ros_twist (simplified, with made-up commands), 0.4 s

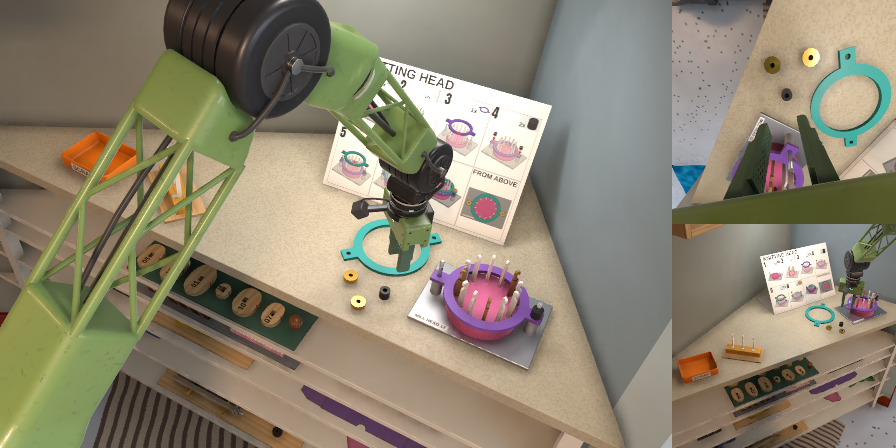R 872 -36 106, 0 0 -100, 54 84 0, 34. Camera 143 -464 1004, 56 45 -70, 66 -75 5

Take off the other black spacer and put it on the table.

twist: {linear: {x: 0.092, y: -0.204, z: 0.052}, angular: {x: 0.00, y: 0.00, z: 0.00}}
gripper: {position: 0.034}
